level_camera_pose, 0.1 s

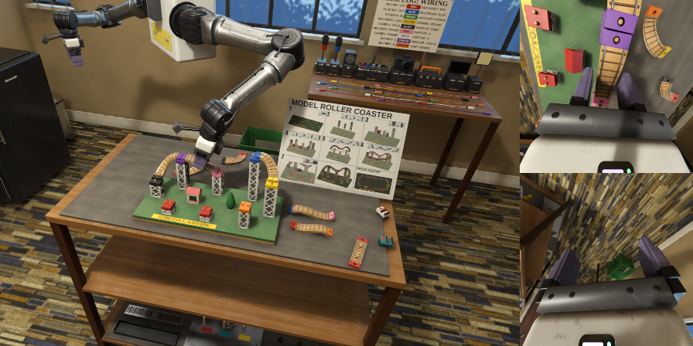R -815 574 1618, 0 100 0, -56 0 83, 94. L -148 634 934, -30 95 5, 18 1 98, 40. Base. Camera 782, 4 58 81, 100 -6 0
R296644655500600500444500583094 L463659484470595505518501598040 B500500500

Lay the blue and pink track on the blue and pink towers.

L467652482473596504518501598048
